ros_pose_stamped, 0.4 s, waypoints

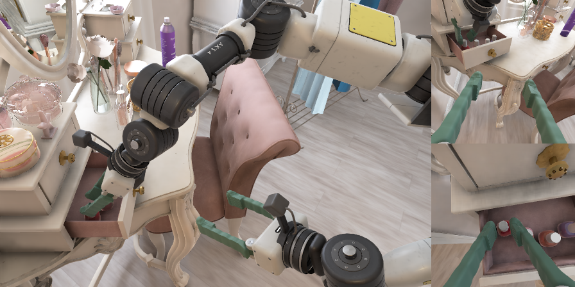R 839 -247 91, 58 -8 -81, -13 -99 0, 23. L 577 -146 156, 55 -72 -42, -79 -61 -1, 71. Camera 669 150 632, -17 -71 -69, -98 17 6
right_pose: {position: {x: 0.8389, y: -0.2473, z: 0.0915}, orientation: {x: 0.949, y: -0.063, z: 0.309, w: 0.020}}
right_gripper: {position: 0.0234}
left_pose: {position: {x: 0.5768, y: -0.1455, z: 0.1562}, orientation: {x: 0.756, y: -0.375, z: 0.483, w: 0.234}}
left_gripper: {position: 0.0707}

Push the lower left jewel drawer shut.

right_pose: {position: {x: 0.7687, y: -0.2562, z: 0.1316}, orientation: {x: 0.946, y: -0.066, z: 0.316, w: 0.022}}
right_gripper: {position: 0.0505}
left_pose: {position: {x: 0.5766, y: -0.1455, z: 0.1563}, orientation: {x: 0.756, y: -0.375, z: 0.483, w: 0.234}}
